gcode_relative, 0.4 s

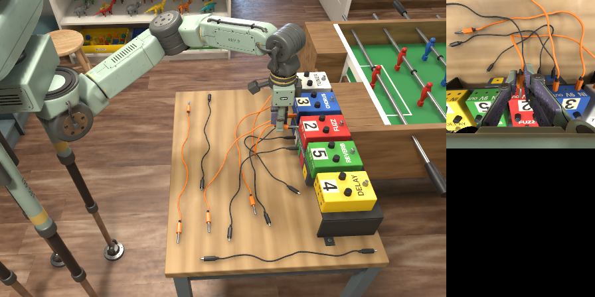R 792 -26 158, 5 -1 -100, 9 100 -1, 12. Base. Camera 583 -745 843, 5 68 -73, 100 -8 0

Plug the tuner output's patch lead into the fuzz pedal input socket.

G91 G1 X7.8 Y31.7 Z-35.1 A0.2 B-0.1 C2.7 S0.0
